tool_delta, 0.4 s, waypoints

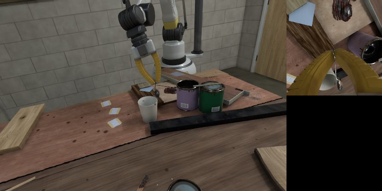R 20 278 620, 26 95 -15, 97 -26 1, 0. Camera 380, -6 47 88, 99 12 0

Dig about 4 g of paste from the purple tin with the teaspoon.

R501496507497500501500
